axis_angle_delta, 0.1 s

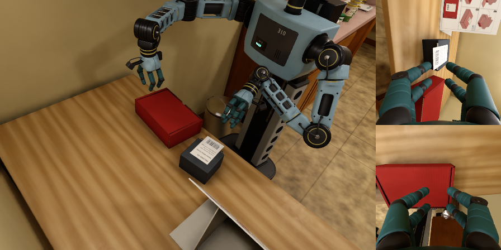R 582 -149 954, -9 -1 -100, 9 -100 0, 31, tips 19 -24 131, 19 23 131, -19 24 131, -19 -24 131. L 405 137 914, 82 27 -50, 48 16 86, 26, tips 19 21 131, 19 -21 131, -19 -21 131, -19 21 131. Base. Camera 974 574 1541, -46 -55 -70, -82 55 11

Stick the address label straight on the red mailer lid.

right position: 0.0 0.0 0.0; gripper: 3.2; thumb: 0.0 0.0 0.0; index: 0.0 0.0 0.0; middle: 0.0 0.0 0.0; ring: 0.0 0.0 0.0
left position: 0.7 0.3 -1.4; rotation: 0.36 -0.93 0.00 3.6; thumb: 0.0 0.0 0.0; ring: 0.0 0.0 0.0
base: 0.0 0.0 0.0
